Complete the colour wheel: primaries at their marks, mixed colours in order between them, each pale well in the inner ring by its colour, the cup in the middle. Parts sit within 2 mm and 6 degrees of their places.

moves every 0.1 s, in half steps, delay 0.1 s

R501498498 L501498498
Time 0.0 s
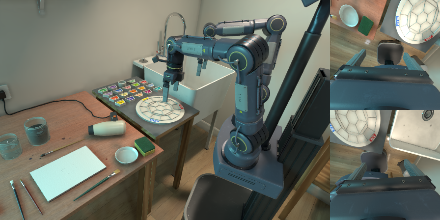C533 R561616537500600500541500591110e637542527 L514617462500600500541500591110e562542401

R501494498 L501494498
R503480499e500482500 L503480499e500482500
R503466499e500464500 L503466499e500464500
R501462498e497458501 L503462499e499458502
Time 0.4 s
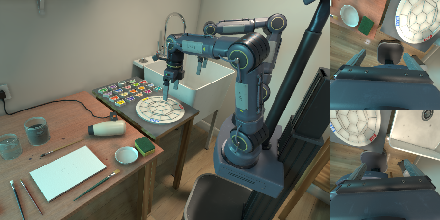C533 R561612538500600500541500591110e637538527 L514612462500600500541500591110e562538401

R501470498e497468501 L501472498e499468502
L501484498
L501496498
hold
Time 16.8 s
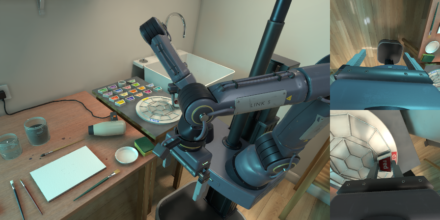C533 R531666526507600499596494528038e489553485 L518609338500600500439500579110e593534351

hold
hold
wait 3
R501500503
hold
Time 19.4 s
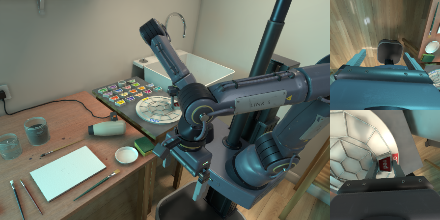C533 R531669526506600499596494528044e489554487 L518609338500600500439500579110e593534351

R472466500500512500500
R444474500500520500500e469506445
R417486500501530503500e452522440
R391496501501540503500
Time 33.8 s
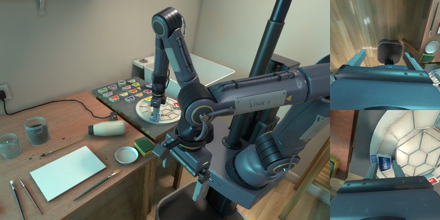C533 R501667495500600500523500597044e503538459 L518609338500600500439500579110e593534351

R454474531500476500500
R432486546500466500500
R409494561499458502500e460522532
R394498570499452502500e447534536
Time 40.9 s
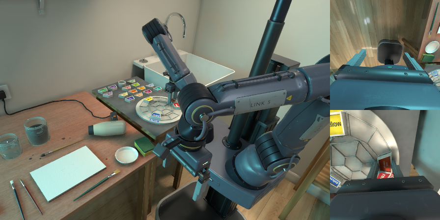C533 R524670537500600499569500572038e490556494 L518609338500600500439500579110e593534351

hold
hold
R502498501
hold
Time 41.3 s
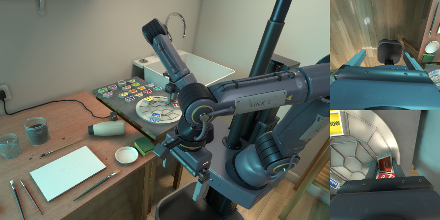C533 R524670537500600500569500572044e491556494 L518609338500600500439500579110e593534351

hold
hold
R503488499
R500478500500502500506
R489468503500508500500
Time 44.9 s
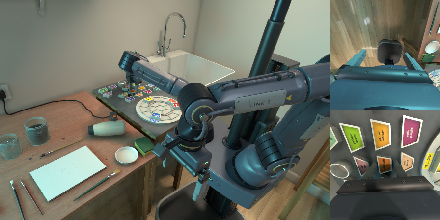C533 R461674562499600500572500431038e465592488 L518609338500600500439500579110e593534351

hold
hold
R502500501500500500495
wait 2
R503500499
hold
R503494499
R503482499
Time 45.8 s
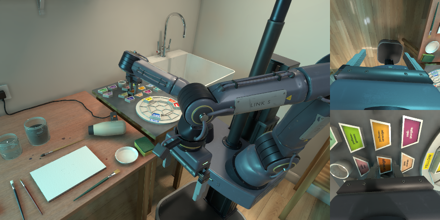C533 R461674563499600499572500431038e465591488 L518609338500600500439500579110e593534351

R509466496500504500500
R521452491500510500500e503474483
R541444485500522500500e504466477
R568444475500538500500e506458473
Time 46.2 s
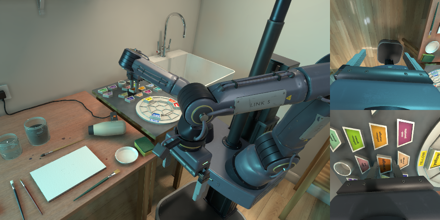C533 R465665561500600500566500425038e466586485 L518609338500600500439500579110e593534351

R595454465500554500500e507458472
R613470457500564500500e506466473
R622484453499570497500e506476482
R625496452499572497500e504486493
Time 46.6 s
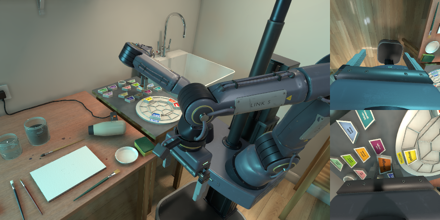C533 R485658554499600500534501406038e468578480 L518609338500600500439500579110e593534351

R618508455498568499500e502496504
R601518462500558500500e503506515
R580524470501544498500
R553524480499528497500
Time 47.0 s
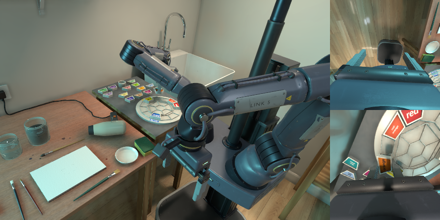C533 R508660545500600501487500401038e469578482 L518609338500600500439500579110e593534351

R531518490498516499500
hold
hold
hold
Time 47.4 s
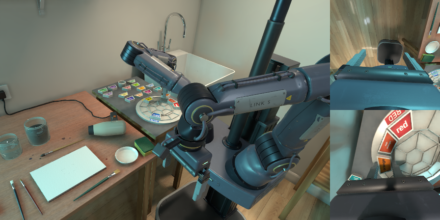C533 R513664543500600500477500403038e469579484 L518609338500600500439500579110e593534351

hold
R503510499
R502520501502502501500
R502524501
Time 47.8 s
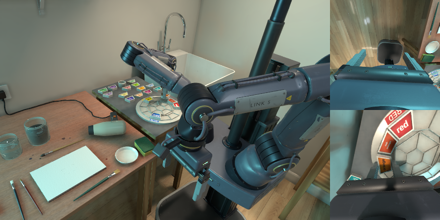C533 R513666543500600500477500403038e468580485 L518609338500600500439500579110e593534351

R503522499
R503516499
R503510499499500502510
R503504499499500502506
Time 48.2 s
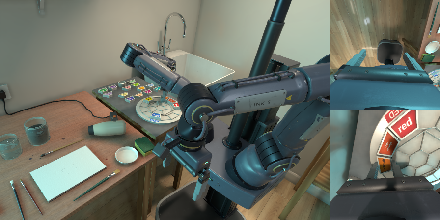C533 R513670543500600500476500403038e468582486 L518609338500600500439500579110e593534351

hold
hold
hold
hold
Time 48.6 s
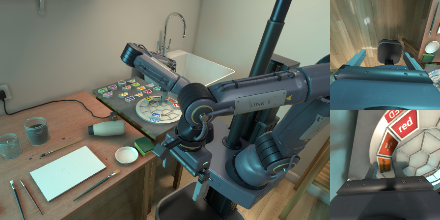C533 R513670543500600500476500403044e468582487 L518609338500600500439500579110e593534351

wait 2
R500490500
R500480500500498500506e497494489
R494468506500492500500e498492487
R484466516500484500500e502488489
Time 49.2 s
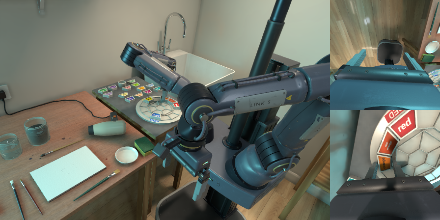C533 R512665544500600500480500402044e468581485 L518609338500600500439500579110e593534351

R464472534500470500500
R446482549500456500500
R426492563500442500500
R412498576500432500500e501520526
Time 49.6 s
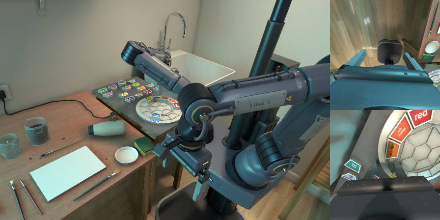C533 R501662553500600500509500400050e469580486 L518609338500600500439500579110e593534351

R406502582500426500500e502528536
R411504578500428500500e505530542
R420514569502436501500e507534543
R434524559501446503500e508538542
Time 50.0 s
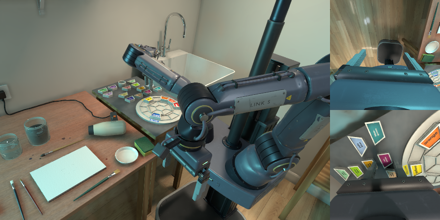C533 R481664570501600500558499418050e470586495 L518609338500600500439500579110e593534351

R454526540501462503500
R474522524502478501500
R490512510502490501500
R498504503
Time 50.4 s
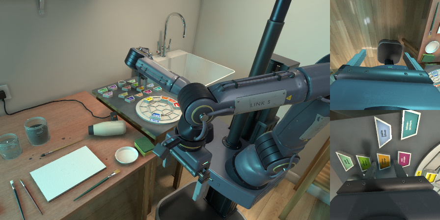C533 R474669576501600500573500431050e471592500 L518609338500600500439500579110e593534351

hold
hold
R504508500
R505516499499502502500
R505520499
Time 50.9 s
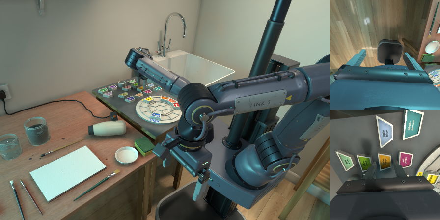C533 R474671576500600500572500431050e471593500 L518609338500600500439500579110e593534351

R504518500500500500484
R502510501500500500500
R502504501
hold
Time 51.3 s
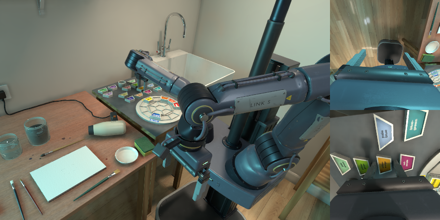C533 R474674576500600500572500431050e471594501 L518609338500600500439500579110e593534351

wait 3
R503498499500500500495
hold
hold
R501486498
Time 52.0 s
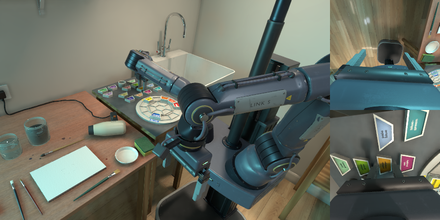C533 R474674576500600500572500431038e471594501 L518609338500600500439500579110e593534351

R504472498
R511456488500504500500
R521446475500512500500e496466475
R537444452500522500500e493456457
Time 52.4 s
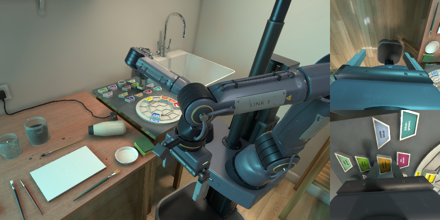C533 R476666573500600500569500428038e471588497 L518609338500600500439500579110e593534351

R554450432500530500500e494446443
R568462410500538500500e493446433
R579482400498544499500e494452431
R573506406498542499500e495470444
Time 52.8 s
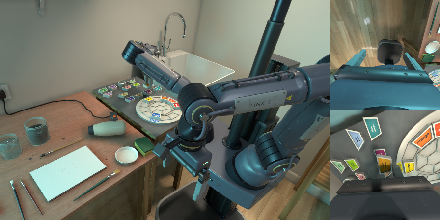C533 R489658556500600501548501412038e470577484 L518609338500600500439500579110e593534351

R561522422498534499500e495486460
R544526444500526500500e493498475
R529522466500516500500e493504489
R516512484
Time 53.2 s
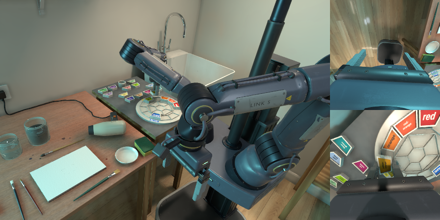C533 R499663544500600501529501404038e468575478 L518609338500600500439500579110e593534351

hold
hold
hold
R502510501500502500500
R504520500
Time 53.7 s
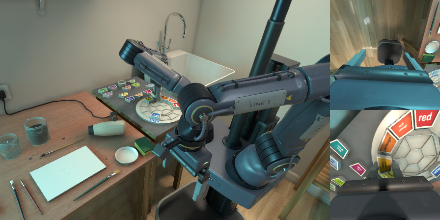C533 R500664543500600500529500404038e468576478 L518609338500600500439500579110e593534351

R504524500
R503522499
R502518501
R503510499500500500510
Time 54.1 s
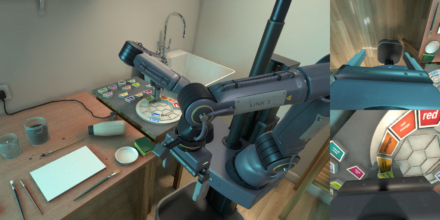C533 R500669543500600500528500404038e467578480 L518609338500600500439500579110e593534351

R503504499500500500506
hold
hold
R502498501
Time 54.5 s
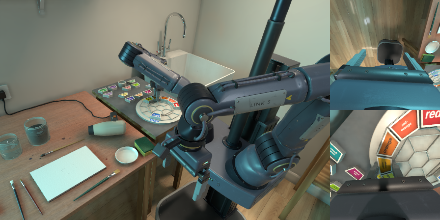C533 R500670543500600500528500404045e467579480 L518609338500600500439500579110e593534351

hold
hold
hold
R503490499
R503480499500500500506
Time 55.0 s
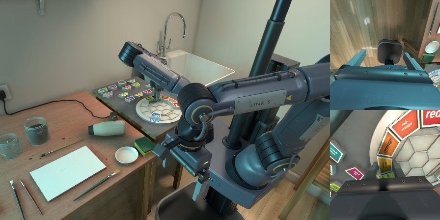C533 R500670543500600500528500404044e467578480 L518609338500600500439500579110e593534351

R502470501
R497464505499498502500
R484470519499494502500e503496502
R472482537500488500500e500510512
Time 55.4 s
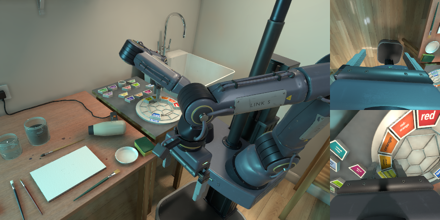C533 R498663545500600500530500405050e469576479 L518609338500600500439500579110e593534351

R454492559500480500500e498520527
R439496578500474500500e501528542
R427500590500470500500e503536555
R421500595501466503500e508542562
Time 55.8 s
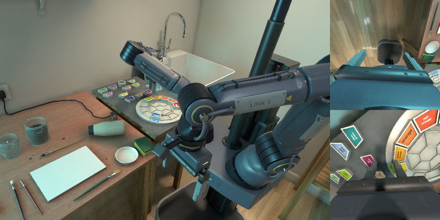C533 R487662558501600500544499410050e469582487 L518609338500600500439500579110e593534351

R421500595501466503500e514546571
R425504593501468503500e521552575
R433516584501472503500
R445526567502476501500
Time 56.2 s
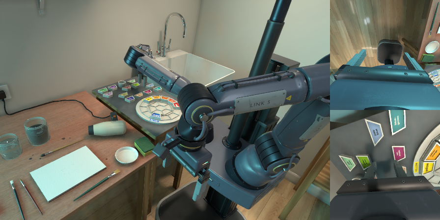C533 R471663577500600499564499423050e473592503 L518609338500600500439500579110e593534351

R461526547502484501500
R477520528501490503500
R490510513
R498504503
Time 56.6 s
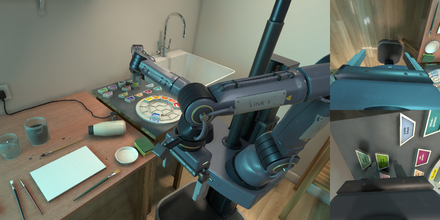C533 R463669586500600499572500431050e476599510 L518609338500600500439500579110e594534351

hold
hold
R502508501
R502516501501498498500
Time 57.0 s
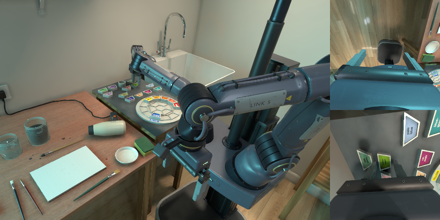C533 R462670587500600500572500431050e476600511 L518609338500600500439500579110e593534351

R502520501
R502516501500500500484
R503510499
R503504499
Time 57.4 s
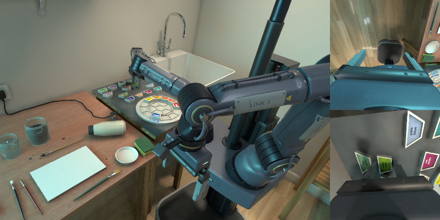C533 R463673587500600500572500431049e476602511 L518609338500600500439500579110e593534351

hold
hold
hold
R503500499502500501495
hold
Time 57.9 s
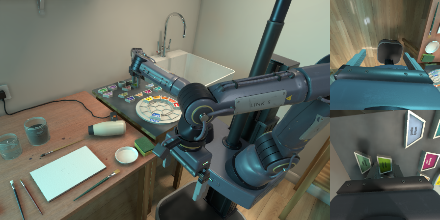C533 R462674587500600500572500431038e476602511 L518609338500600500439500579110e593534351

hold
R503490499
R502478497
R504462489500496500500
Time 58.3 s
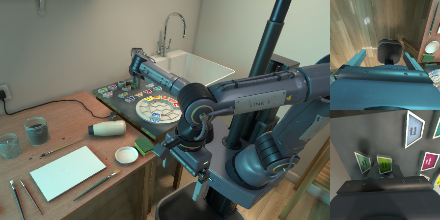C533 R462672587500600500572500431038e476600510 L518609338500600500439500579110e593534351

R510452476500494500500e486470473
R516450452500488500500
R524456426498482499500
R532470401498476499500
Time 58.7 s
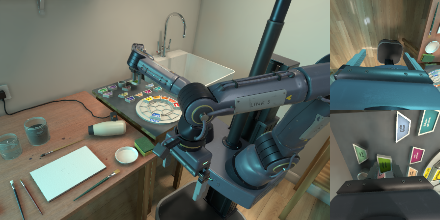C533 R465662577500600500578500438038e471590500 L518609338500600500439500579110e593534351

R539486386498472499500e477432401
R539494377498470499500e484436396
R542498376498470499500e495436400
R541498378498472499500e507438405
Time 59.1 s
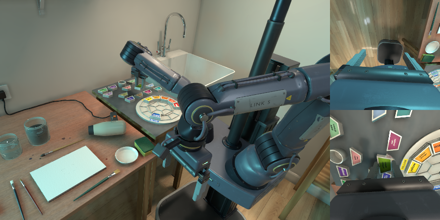C533 R473661552500600500589500455038e469576479 L518609338500600500439500579110e593534351

R540500380501472498500e517440408
R533502395501474498500e519452423
R529506415498478499500e518464441
R522512439498484499500
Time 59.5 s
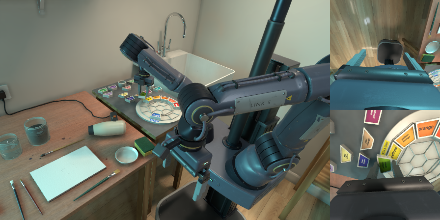C533 R481661529500600500596500473038e473564462 L518609338500600500439500579110e593534351

R514514464498492499500
R506508485
R503502495500498500500
hold
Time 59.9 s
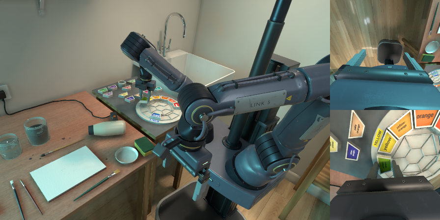C533 R482664524500600500597499477038e474563459 L518609338500600500439500579110e593534351

hold
R503508502
R502518504502502501500
R502524501
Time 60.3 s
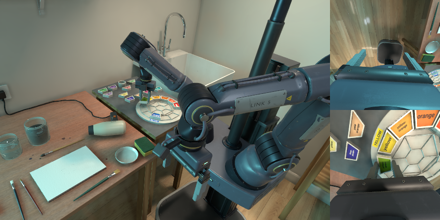C533 R482666525500600500597500476038e473564460 L518609338500600500439500579110e593534351

R502522501
R502516501
R502510501499500502510
R503504499499500502506
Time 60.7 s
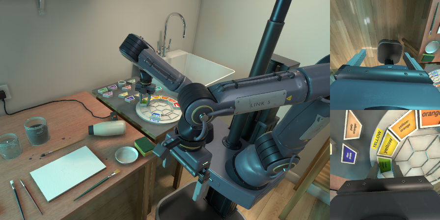C533 R482670525500600500597500476038e472566462 L518609338500600500439500579110e593534351

R503500499500500500500
hold
hold
hold
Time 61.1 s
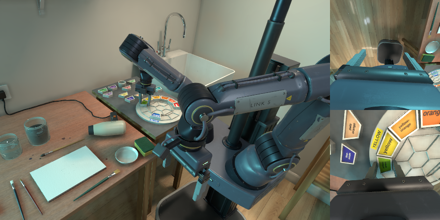C533 R482670525500600500597500476044e472566462 L518609338500600500439500579110e593534351

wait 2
R502488501
R502478501500500500506
R499468502e506490485
R492466502500502500500e505492484
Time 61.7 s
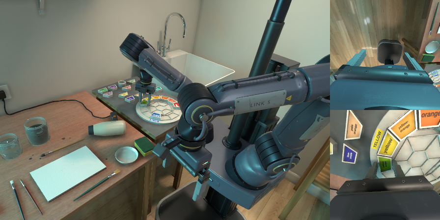C533 R482667525500600500597500476044e473564461 L518609338500600500439500579110e593534351

R475474511499506502500e498502492
R452486523501512503500
R428494537501518503500
R404496546501520503500
